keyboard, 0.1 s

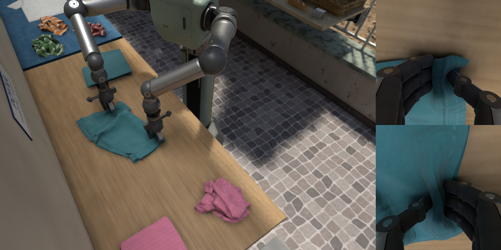R -426 1038 974, 0 100 0, -58 0 81, 14, tips 0 -16 144, 23 15 145, 0 16 146, -23 15 146. L -161 1037 780, 0 100 0, 58 0 -82, 20, tips 0 21 145, 23 -15 147, 0 -17 147, -23 -16 147. Base. Camera 1898, -1 77 64, 100 1 0

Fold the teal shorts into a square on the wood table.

R> x14 thumb 0 3 -2 index 0 -2 -1 middle 0 -1 -1 ring 0 -1 -1 L> x16 thumb 0 -12 -5 index 0 6 -2 middle 0 6 -2 ring 0 6 -2
